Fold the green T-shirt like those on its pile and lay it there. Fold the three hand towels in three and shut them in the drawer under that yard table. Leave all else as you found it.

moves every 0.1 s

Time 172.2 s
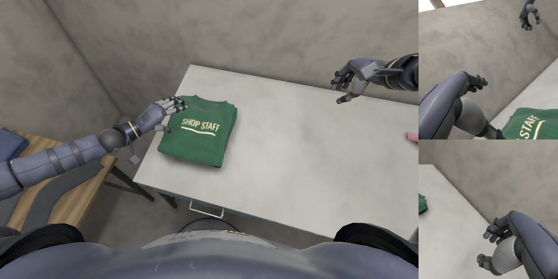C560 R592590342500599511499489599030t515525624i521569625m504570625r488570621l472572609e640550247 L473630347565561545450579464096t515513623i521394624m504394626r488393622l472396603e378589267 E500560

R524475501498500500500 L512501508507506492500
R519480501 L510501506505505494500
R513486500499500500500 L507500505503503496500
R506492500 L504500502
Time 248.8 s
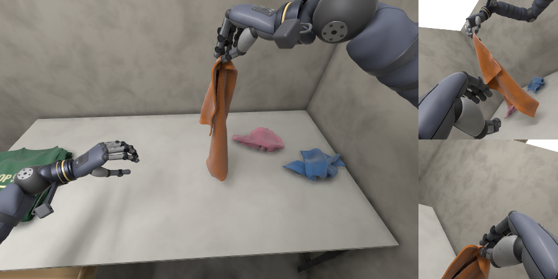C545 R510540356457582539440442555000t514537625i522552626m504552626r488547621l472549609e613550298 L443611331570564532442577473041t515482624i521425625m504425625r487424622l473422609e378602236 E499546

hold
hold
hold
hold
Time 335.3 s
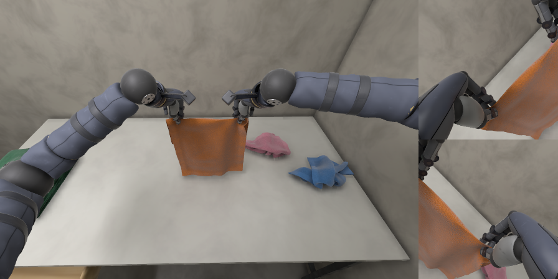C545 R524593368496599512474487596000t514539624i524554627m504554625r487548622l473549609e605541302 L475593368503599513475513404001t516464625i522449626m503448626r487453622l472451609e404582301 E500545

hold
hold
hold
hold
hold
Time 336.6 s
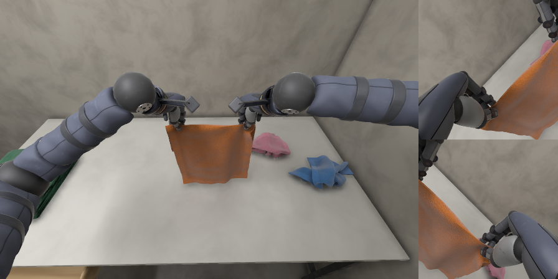C545 R527588354497599514475486596000t514539624i524554627m504554625r487548622l473549609e611539297 L478588354503599514476514404001t516464625i522449626m503448626r487453622l472451609e403581300 E500545

R504493479 L504493478500499500500
R504494481e506494492 L504494481
R503495485 L503495485
R502496490 L502496489
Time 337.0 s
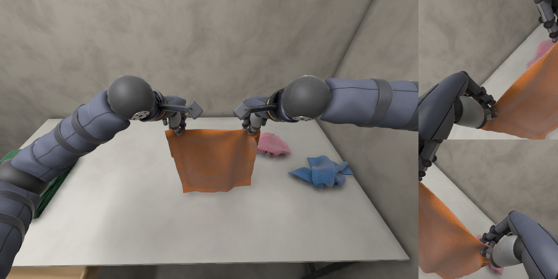C545 R529586347497599514475486596000t514539624i524554627m504554625r487548622l473549609e614537294 L480585347503599514477514404001t516464625i522449626m503448626r487453622l472451609e403581301 E500545

R501498495 L501498495
hold
hold
hold
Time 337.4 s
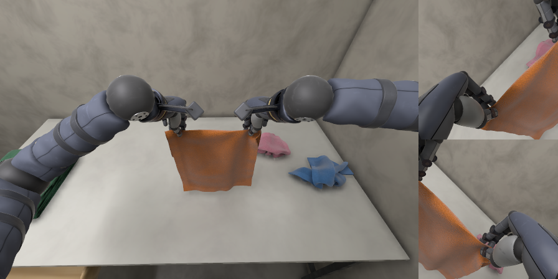C545 R529585346497599514475486596000t514539624i524554627m504554625r487548622l473549609e615537293 L480585346503599513477514404001t516464625i522449626m503448626r487453622l472451609e403580301 E500545

L500500500500500499500
hold
hold
hold
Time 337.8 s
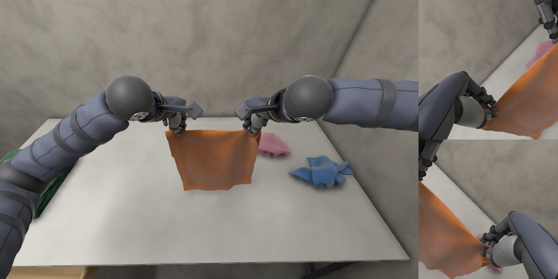C545 R529585346497599514475486596000t514539624i524554627m504554625r487548622l473549609e615537293 L480585346504599514477514404001t516464625i522449626m503448626r487453622l472451609e403581301 E500545

hold
B500500503
B501500509
B502500517
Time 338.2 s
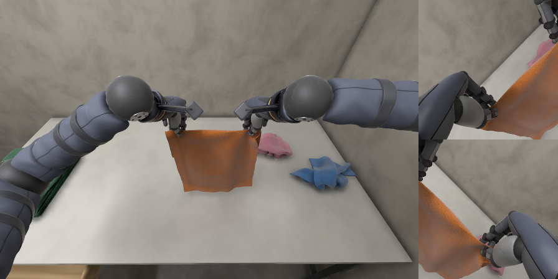C545 R529585346497599514475486596000t514539624i524554627m504554625r487548622l473549609e615537292 L480585346504599514477514404001t516464625i522449626m503448626r487453622l472451609e403581302 E500545

L499500500 B502500524
L498500500 B503500530
R499500500 B504500535
B504500541
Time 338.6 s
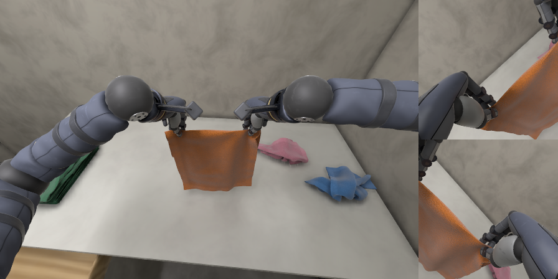C545 R529585346497599514475486596000t515539624i524554627m504554625r487548622l473549609e616537291 L480585346504599514477514404001t516464625i522449626m503448626r487453622l472451609e404581302 E500545

B505500547
L499500500 B505500552
R499500500 B506500557
B506500562
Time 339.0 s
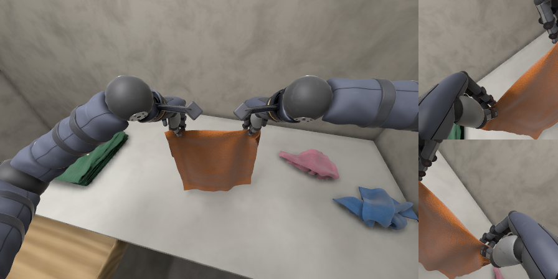C545 R529585346497599514475486596000t515539624i524554627m504553625r487547622l473549609e616537290 L480585346504599514477514404001t516464625i522449626m503448626r487453622l472451609e405581303 E500545

B507500567
L499500499 B507501570
B508501573
B508501576
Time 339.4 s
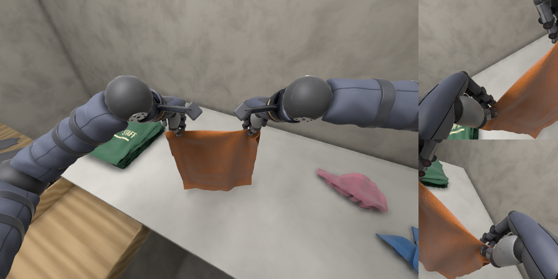C545 R529585346497599514475486596000t515539624i524554627m504553625r487547622l473549609e617537289 L480585346504599514477514404001t516464625i522449626m503448626r487453622l472451609e405581303 E500545

R499499500 L499500500 B508501578
B508501580
B508501582
B508501583
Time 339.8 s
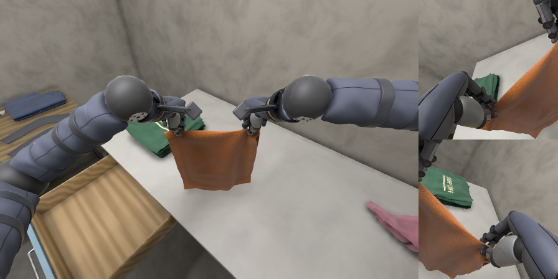C545 R529585346497599514475486596000t515539624i524554627m504553625r487547622l473549609e617537289 L479585346504599513477514404001t515464625i522449626m503447626r487453622l472451609e406581303 E500545

B508501583
B508501582
Lt504466484 B509501581
B509501580
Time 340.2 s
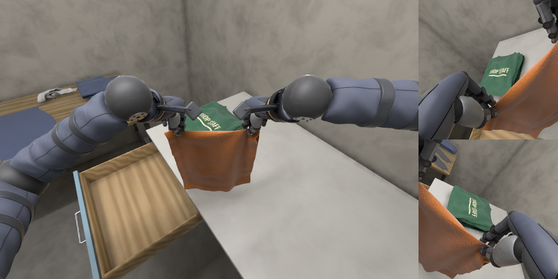C545 R529585346497599514475486596000t515539624i524554627m504553625r487547622l473549609e617537289 L479585346504599513477514404001t515464625i522449626m503447626r487453622l472451609e405581303 E500545

B508501579
B507501576
B507501573
B507501570
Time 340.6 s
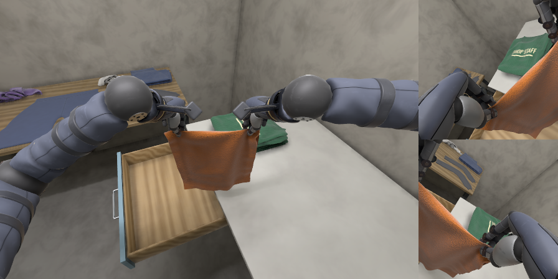C545 R529585346497599514475486596000t515540624i524554627m504553625r487547622l473549609e617537290 L479585346504599513477514404001t515464625i522449626m503447626r487453622l472451609e405581303 E500545

R501500499 B507501567
B506501562
B505501557
B505501552
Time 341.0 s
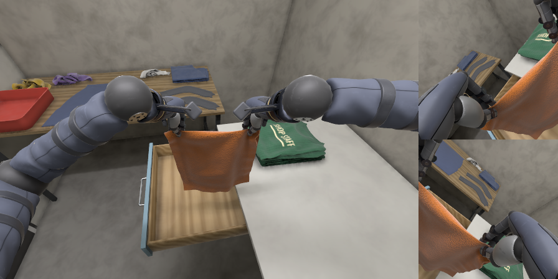C545 R529585346497599514475486596000t515540624i524554627m504553625r487547622l473549609e616537290 L479585346504599513477514404001t515464625i522449626m503447626r487453622l472451609e405581302 E500545

B505501548
B504501542
R501500500 B503501536
L501499500 B503501530
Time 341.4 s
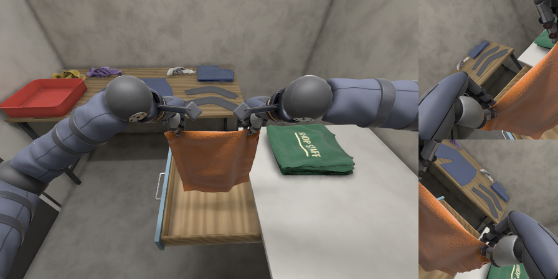C545 R529585346497599514475486596000t515540624i524554627m504553625r487547622l473549609e616537291 L480585346504599513477514404001t515464625i522449626m503447626r487453622l472451609e404581301 E500545

B503501523
B502501517
R502500500 L501500500 B500501510
hold
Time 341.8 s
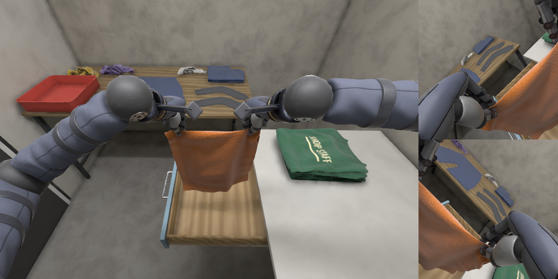C545 R529585346497599514475486596000t516540624i524554627m504553625r487547622l473549609e615537293 L480585346504599513477514404001t515464625i522449626m503447626r487453622l472451609e403581301 E500545

L501500499
hold
hold
hold
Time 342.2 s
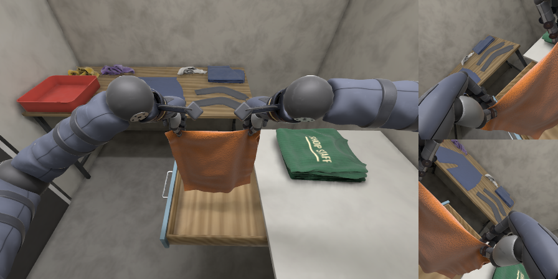C545 R529585346497599514475486596000t516540624i524554627m504553625r487547622l473549609e615537293 L480585346504599514477514404001t515464625i522449626m503447626r487453622l472451609e403581301 E500545

B500500500
hold
hold
hold
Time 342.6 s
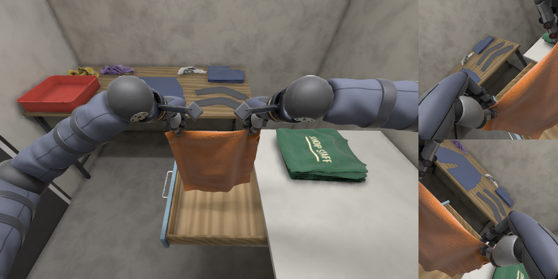C545 R529585346497599514475486596000t516540624i524554627m504553625r487547622l473549609e615537293 L480585346504599514477514404001t515464625i522449626m503447626r487453622l472451609e403581301 E500545

hold
hold
hold
hold
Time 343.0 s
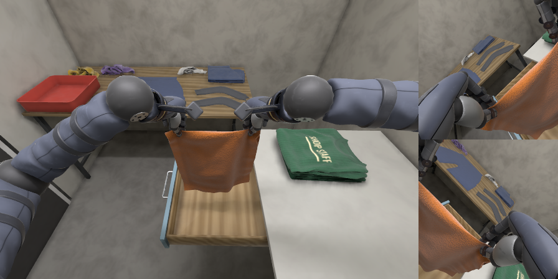C545 R529585346497599514475486596000t516540624i524554627m504553625r487547622l473549609e615537293 L480585346504599513477514404001t515464625i522449626m503447626r487453622l472451609e403581301 E500545

hold
hold
hold
hold
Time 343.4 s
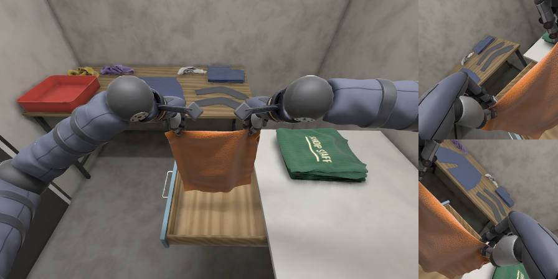C545 R529585346497599514475486596000t516540624i524554627m504553625r487547622l473549609e615537293 L480585346504599514477514404001t515464625i522449626m503447626r487453622l472451609e403581301 E500545

hold
hold
hold
hold
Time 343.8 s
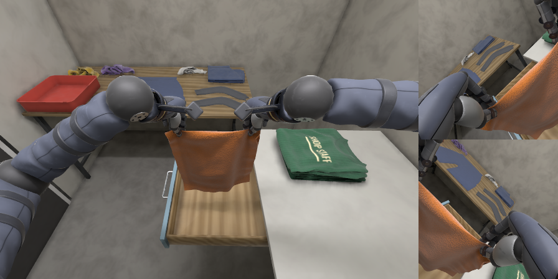C545 R529585346497599514475486596000t516540624i524554627m504553625r487547622l473549609e615537293 L480585346504599514477514404001t515464625i522449626m503447626r487453622l472451609e403581301 E500545

hold
hold
hold
hold
hold
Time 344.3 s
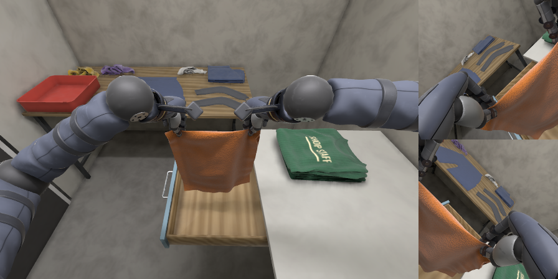C545 R529585346497599514475486596000t516540624i524554627m504553625r487547622l473549609e615537293 L480585346504599514477514404001t515464625i522449626m503447626r487453622l472451609e403581301 E500545

hold
hold
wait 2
R500503502 L500503502
R500506505 L500506505
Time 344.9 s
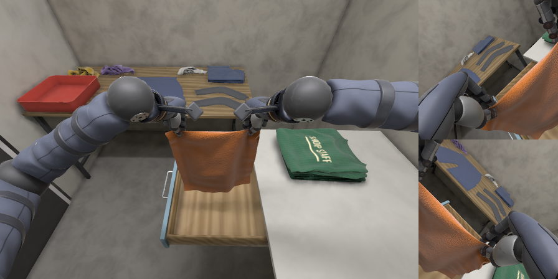C545 R529586347497599514475486596000t515540624i524554627m504553625r487547622l473549609e615537293 L480586347504599513477514404001t515464625i522449626m503447626r487453622l472451609e403581301 E500545

R501509508 L501509508
R501512510 L501512511
R501515511 L501515512
R501517511500501500500 L501517512
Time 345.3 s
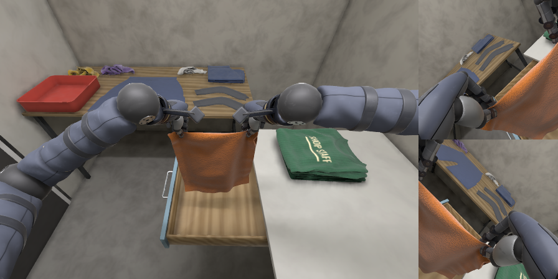C545 R529592351497599513476486596000t515540624i524554627m504553625r487547622l473549609e614540295 L480592351504599513477514404001t515464625i522449626m503447626r487453622l472451609e403583300 E500545

R501518510 L501518511500501500500
R501518510 L500518510
R501519509 L500519509
R501520508e498506503 L501519508
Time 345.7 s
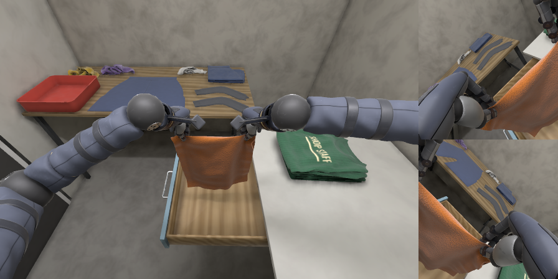C545 R530601356497599513476486596000t515540624i524554627m504553625r487547622l473549609e613545297 L481600356504599513476514404001t515464625i522449626m503447626r487453622l472451609e404587298 E500545

R501520506 L501520507
R501519506 L500520506
R500520504 L500520505
R500521502500501500500 L500521503
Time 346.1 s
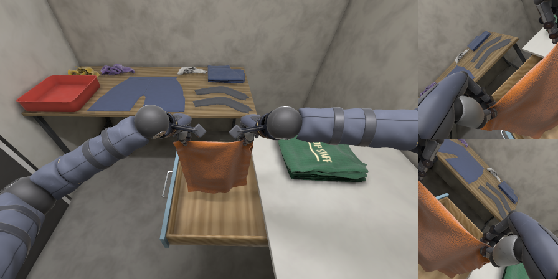C545 R530609358497599513476486596000t515540624i524554627m504553625r487547622l473549609e612548298 L481609358504599513476514404001t515464625i522449626m503447626r487453622l472451609e404591296 E500545

R500521501 L500521501
R500521500 L500521499500501500500
R500521498 L500521498e496505493
R501521497 L500521498
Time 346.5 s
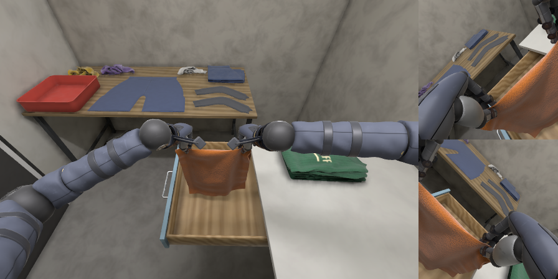C545 R530619357497599513477486596000t515540624i524554627m504553625r487547622l473549609e611554299 L481619358504599513475514404001t515464625i522449626m503447626r487453622l472451609e403595293 E500545

R500521497 L499521497
R500521496 L499521496
R500520495e499510500 L499520495
R500520494e499509500 L500520493
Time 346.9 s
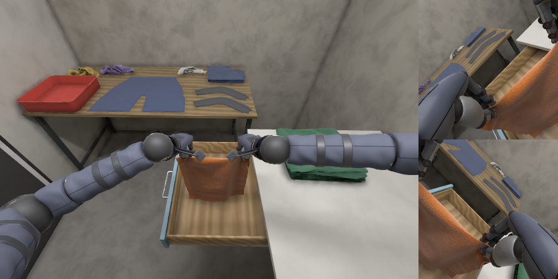C545 R530628356497599513477486596000t515540624i524554627m504553625r487547622l473549609e610560299 L481628356504599513475514404001t515464625i522449626m503447626r487453622l472451609e402599289 E500545

R500519491499500500500e500510499 L500519491
R500517488e500508499 L500517489
R500516487499500500500 L500516486499500500500
R500515485 L500515485
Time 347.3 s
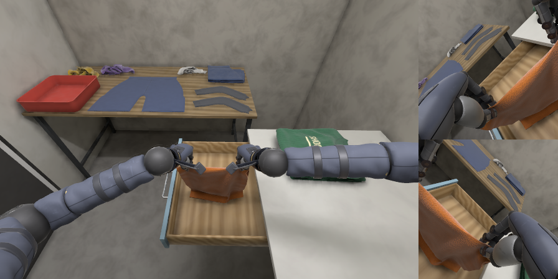C545 R530636350497599512477488597000t515540624i524554627m504553625r487547622l473549609e610563299 L481636351504599512475513404001t515464625i522449626m503447626r487453622l472451609e401602285 E500545

R500514484 L499515485499500501500
R500514484499500500500 L499514484
R500514484 L500513483499499500500
R500514483 L500514483
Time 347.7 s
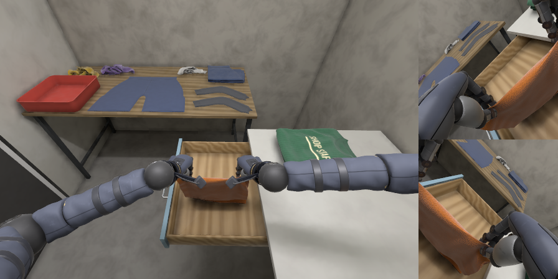C545 R530642343497599511477488597000t515540624i524554627m504553625r487547622l473549609e611568297 L481642344503599511475512404001t515464625i522449626m503447626r487453622l472451609e400605281 E500545

R500514483499500499500 L500514484499500500500
R500514484 L500514484
R499514485499500500500 L499515484499500501500
R500515485499500500500e500507498 L499514485e496502492
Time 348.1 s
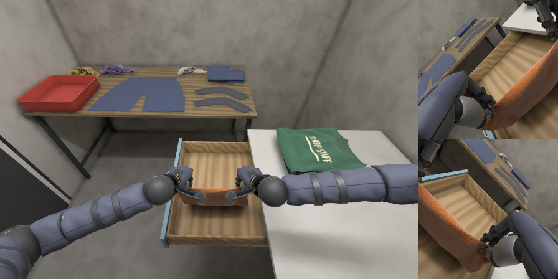C545 R530649336498599510477490597000t515540624i524554627m504553625r487547622l473549609e611573296 L481649336502599510475510404001t515464625i522449626m503447626r487453622l472451609e399608276 E500545

R500515484 L500514485499500500500
R500514484499499500500 L500515485
R500515484 L499515484499500500500
R500514485499500500500 L499514484
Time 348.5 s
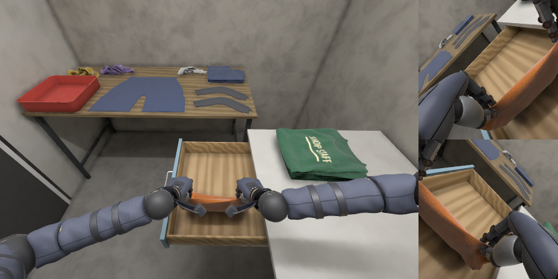C545 R530656329498600509477491597000t515540624i524554627m504553625r487547622l473549609e611577294 L481656330502600509475509404001t515464625i522449626m503447626r487453622l472451609e398610272 E500545

R499514484 L500514484499500500500
R500514484499500500500 L500514485
R500513486e498507499 L500513486499500501500
R500512487499500499500 L500512487
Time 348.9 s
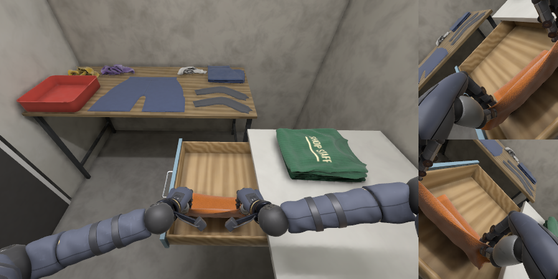C545 R530661323498600508477492597000t515540624i524554627m504553625r487547622l473549609e611581293 L481661323502600508475508404001t515464625i522449626m503447626r487453622l472451609e397612268 E500545

R500509490 L499509490499500500500
R500506493499500500500 L499506492
R500503496
hold
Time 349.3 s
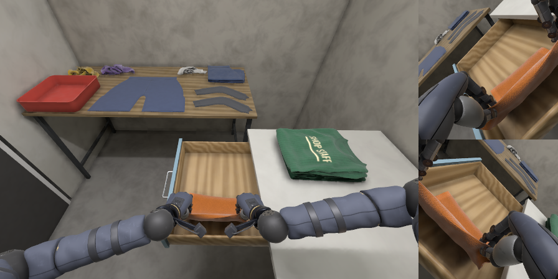C545 R530663320498600507477493597000t515540624i524554627m504553625r487547622l473549609e610583292 L481663320502600507475507403001t515464625i522449626m503447626r487453622l472451609e397613265 E500545

L500500500
hold
hold
hold
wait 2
